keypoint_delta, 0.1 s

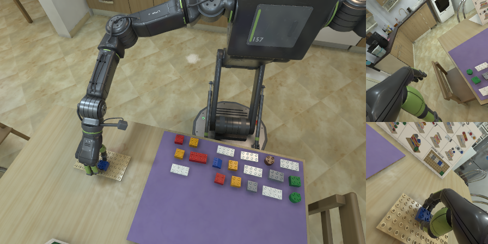R -298 704 267, -2 100 -1, -27 -2 -96, 26, tips 15 28 124, 24 68 125, 6 69 125, -10 43 56, -22 42 51. L 547 433 240, 0 100 0, 11 0 99, 96, tips 15 12 123, 21 -106 124, 4 -106 125, -13 -107 122, -28 -104 102. Base. Camera 738, -1 85 53, 100 1 0

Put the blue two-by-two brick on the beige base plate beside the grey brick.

R502501501495499485503499514t504530488i498484495m499485494r500500500l501499500 L500500500500500500500500500 B500500500
